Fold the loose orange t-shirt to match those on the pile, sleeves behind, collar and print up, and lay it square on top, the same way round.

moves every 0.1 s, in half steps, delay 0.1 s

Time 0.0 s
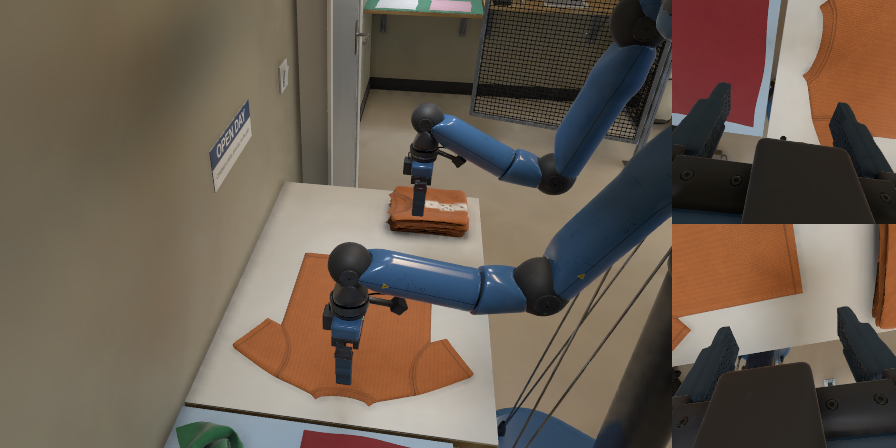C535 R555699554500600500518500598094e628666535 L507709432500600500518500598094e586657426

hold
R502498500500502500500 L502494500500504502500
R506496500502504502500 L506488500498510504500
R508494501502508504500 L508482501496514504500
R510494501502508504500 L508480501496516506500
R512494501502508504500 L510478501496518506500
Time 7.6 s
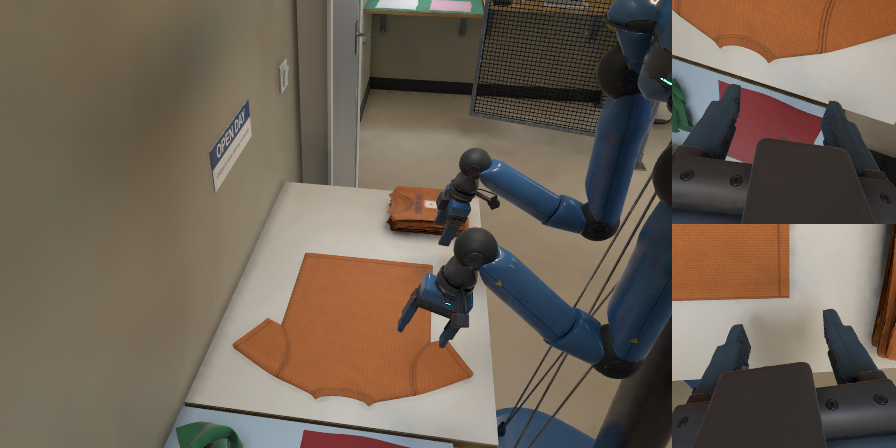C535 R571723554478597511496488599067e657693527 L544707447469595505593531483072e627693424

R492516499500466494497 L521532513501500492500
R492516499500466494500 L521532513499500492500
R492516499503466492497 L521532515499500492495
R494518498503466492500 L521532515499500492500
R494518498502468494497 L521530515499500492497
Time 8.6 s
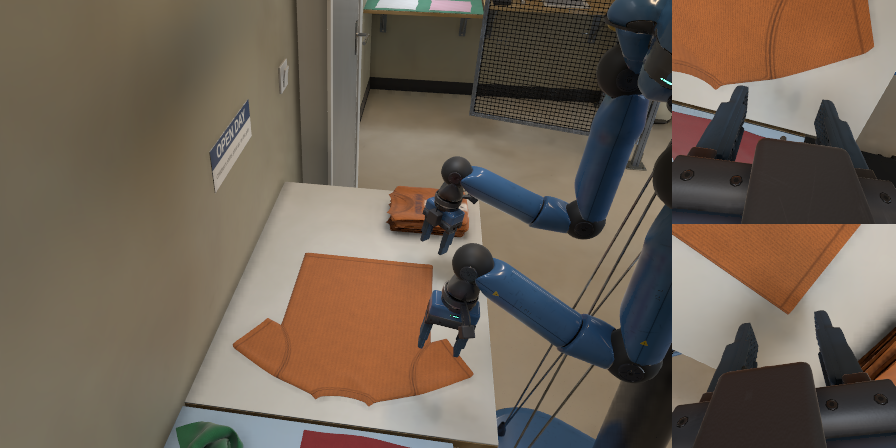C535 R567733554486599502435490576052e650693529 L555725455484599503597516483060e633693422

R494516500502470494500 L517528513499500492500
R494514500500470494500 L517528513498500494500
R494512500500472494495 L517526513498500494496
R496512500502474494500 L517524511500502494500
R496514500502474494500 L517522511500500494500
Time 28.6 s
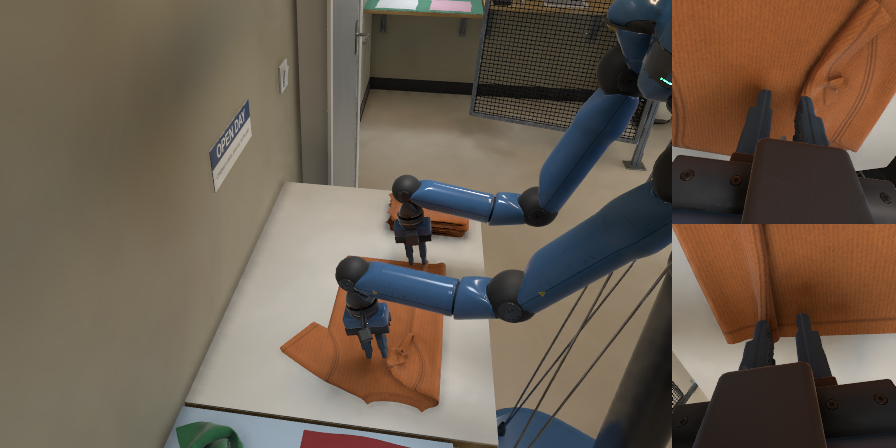C535 R558748556518598497403519517031e624689536 L524747472523597496596476483027e583677443

R482464505503500518504 L482466499503500518509
R480458507503500518500 L484462499503500518500
R480454507503500518504 L484458499503500518507
R482454505503500518500 L484456497503500518500
R484452507503500518500 L486456497503500518500
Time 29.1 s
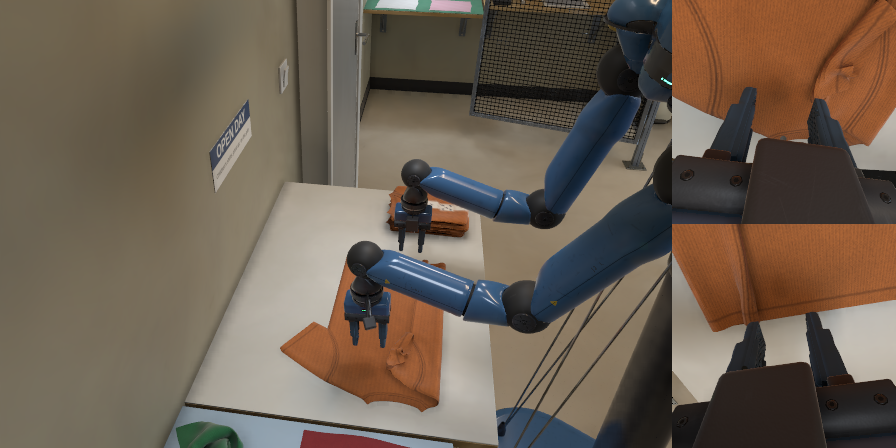C535 R552736558500600500402500518040e628690536 L520736472505600499598495482050e589682441

R484450507503500516500 L488452495503500516500
R482448507503500514500 L490448495503500512500
R482442507503500512500 L490442493501500510500
R480436507501500510500 L491438491501500510500
R480432507501500510500 L491434489501500510500
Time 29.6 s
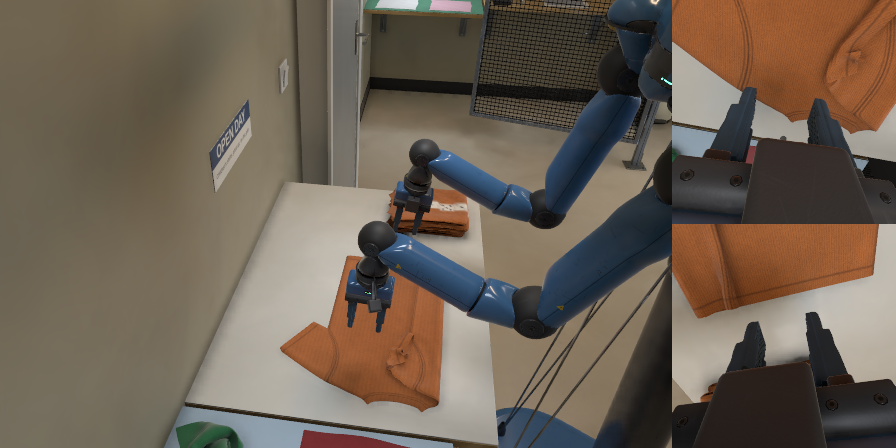C535 R547721560486599503403486517040e628690536 L517721470492600502598509482050e593683439

R482432507501500512500 L491432487501500508500
R484434507501500512500 L491432487501500510500
R486438505503500512500 L493436490501500510500
R488444505503500512500 L495446490501500510500
R490454503501500512500 L495454492501500510500
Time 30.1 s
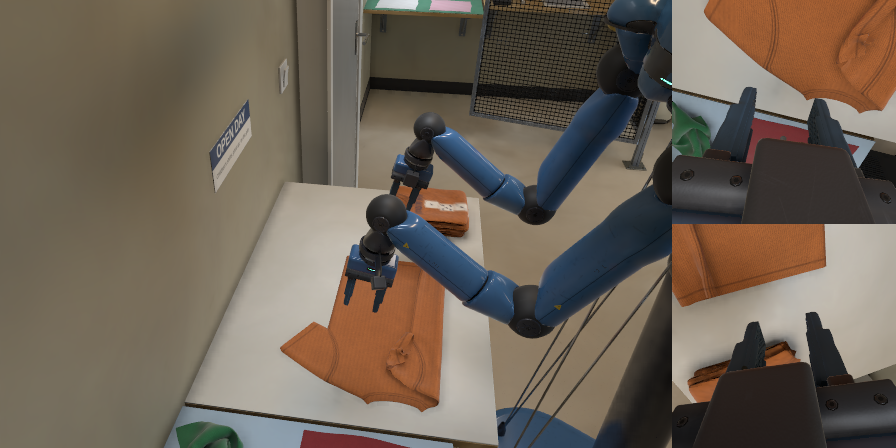C535 R543703562475597505405474517040e623689538 L514703467482598504597518482050e591683439

R492468503501500512500 L496468494501500510500
R496478504501500510500 L498480496501500508500
R498488502502500506500 L500490498
L500496498500500502500
hold
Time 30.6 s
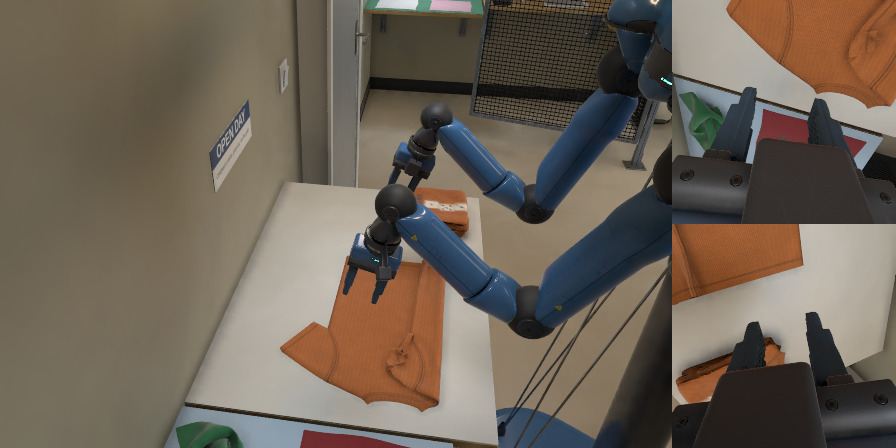C535 R541697562466594506408466517040e622688538 L513697466475597505595525483050e591683438

hold
hold
R502508500e500508500 L500506500e500508500
R502520500e500520500 L502518500e500520500
R500532500e500534500 L502532500e500534500
R500542500e500540500 L500542500e502540500
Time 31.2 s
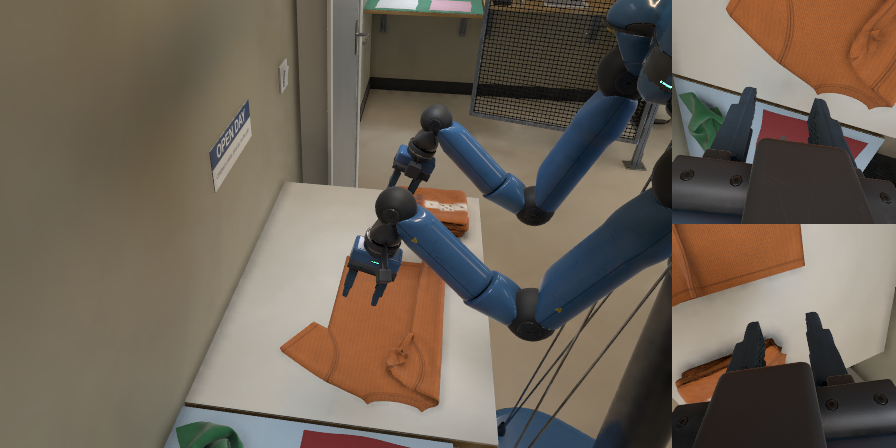C535 R541699562466594506407466517040e622691538 L513699466475597505595526483050e591685438

R500552500e506542498 L498552500e504544498
R500546500e504542498 L500548500e504542498
R500542500e502540500 L500542500e502542500
R500538500e500540500 L500538500e500540500
R500538500e500540500 L500538500e500540500
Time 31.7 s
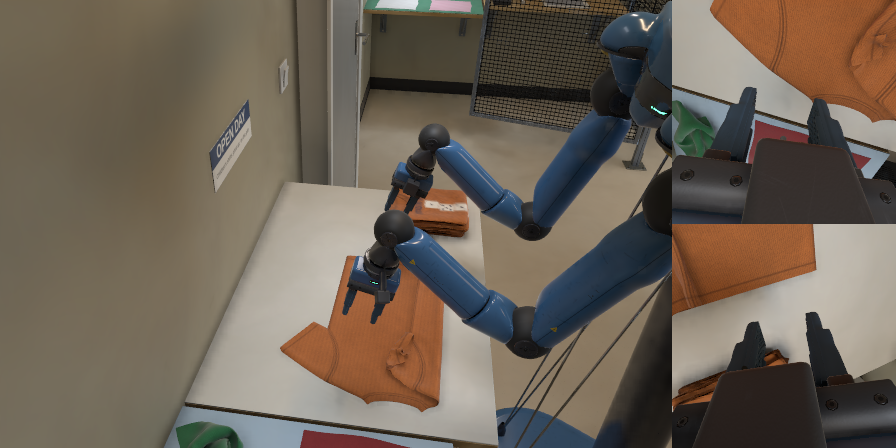C535 R541712562466594506407466517040e623702538 L513712466475597505595526483050e592697438

R500538500e500540500 L500538500e500540500
R500538500e500540500 L500538500e500540500
R500538500e500540500 L500538500e500540500
R500538500e498540500 L500538500e500540500
R500538498e498540500 L500538500e500540500
